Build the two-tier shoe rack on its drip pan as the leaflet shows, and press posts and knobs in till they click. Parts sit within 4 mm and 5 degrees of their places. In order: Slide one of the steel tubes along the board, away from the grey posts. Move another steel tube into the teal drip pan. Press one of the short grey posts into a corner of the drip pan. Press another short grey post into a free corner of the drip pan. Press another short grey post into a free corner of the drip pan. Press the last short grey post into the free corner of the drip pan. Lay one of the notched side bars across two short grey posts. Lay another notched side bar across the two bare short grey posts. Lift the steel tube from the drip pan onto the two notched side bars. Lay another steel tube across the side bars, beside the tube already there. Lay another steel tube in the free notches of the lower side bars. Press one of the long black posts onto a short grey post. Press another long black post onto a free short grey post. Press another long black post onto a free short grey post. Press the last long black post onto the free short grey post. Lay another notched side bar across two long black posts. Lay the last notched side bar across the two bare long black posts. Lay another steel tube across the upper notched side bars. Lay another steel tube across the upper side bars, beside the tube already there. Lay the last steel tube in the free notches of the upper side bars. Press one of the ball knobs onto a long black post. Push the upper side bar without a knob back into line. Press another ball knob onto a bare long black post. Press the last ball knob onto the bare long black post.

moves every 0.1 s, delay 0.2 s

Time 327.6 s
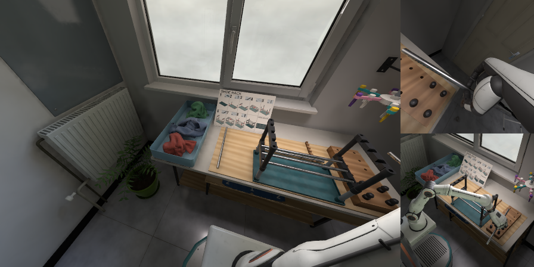C543 R718624303501600499599499490000t524552654i526582656m509564589r485561579l469560572e587545263

R460459518501482501500
R457463519500481501500
R456467520500480501500
R454469521500479502500
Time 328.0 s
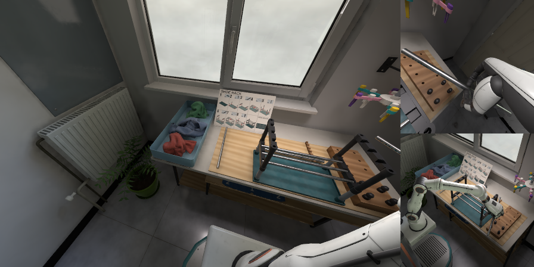C543 R702606310502600499599499516000t524552654i526582656m509564589r485561579l469560572e573538259

R453472522501479502500
R453473522501479501500
R453474522500478501500
R452474522500478502500
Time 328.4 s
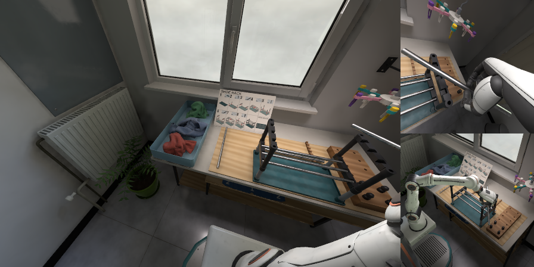C543 R682593319502600499589499545000t524552654i526582656m509564589r485561579l469560572e561535254

R452474522501478502500
R452474523501478502500
R452475523500478502500
R453481522500478502500
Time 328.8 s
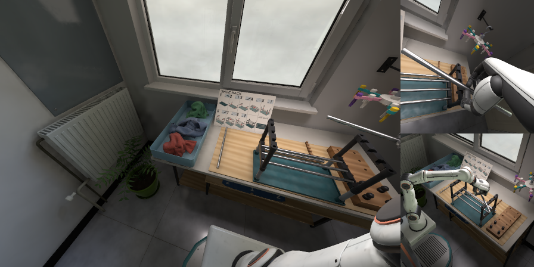C543 R662582329502600499570500572000t524552654i526582656m509564589r485561579l469560572e553534251

R456490520501480502500
R463503518501483502500
R469515514500486501500
R477530511500489501500
